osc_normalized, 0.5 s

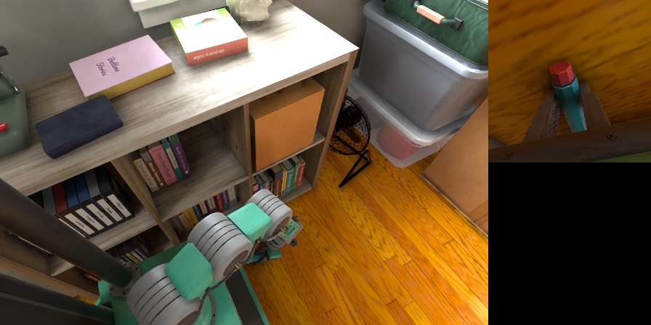R 361 166 19, -39 8 -92, -22 -97 1, 29. Camera 190 -170 1245, 22 55 -81, 90 -44 -5

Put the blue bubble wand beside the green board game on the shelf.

[0.574, -0.135, 0.001, 0.000, 0.000, 0.000, 1.00]
